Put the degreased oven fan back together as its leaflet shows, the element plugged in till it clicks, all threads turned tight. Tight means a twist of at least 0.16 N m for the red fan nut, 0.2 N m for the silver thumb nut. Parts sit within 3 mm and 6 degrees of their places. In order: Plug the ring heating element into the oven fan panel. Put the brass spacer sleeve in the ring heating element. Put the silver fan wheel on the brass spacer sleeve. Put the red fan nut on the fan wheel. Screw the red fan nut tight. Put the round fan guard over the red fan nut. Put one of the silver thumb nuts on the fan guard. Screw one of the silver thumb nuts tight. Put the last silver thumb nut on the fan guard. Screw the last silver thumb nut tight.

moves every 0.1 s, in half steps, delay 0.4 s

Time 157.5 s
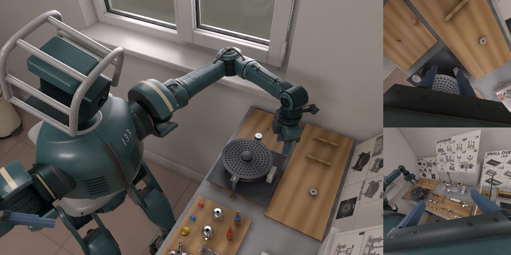C547 R429634303588546508504509400110e331664295 L563713420499600500514500401047e523669483

L533514465498474499500
L538526459500484500500e526506454
L546544450500492500500e530510441
L553554445e529512435
L551560447e525516434
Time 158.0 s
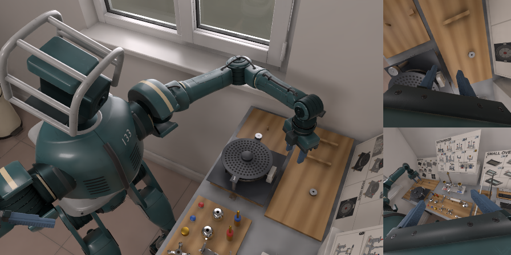C547 R429634303588546508504509400110e331664295 L571714411499600500545500411047e530672474

L545550454e520518440
L532538466
L518522479
L508508491
hold
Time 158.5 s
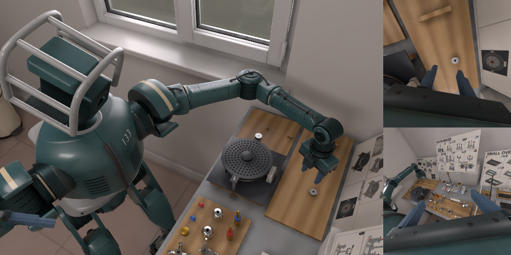C547 R429634303588546508504509400110e331665295 L584727398498600500550500413047e537675458

hold
L502512501500500500496
L502524501
L500538503
L500544503501502498500
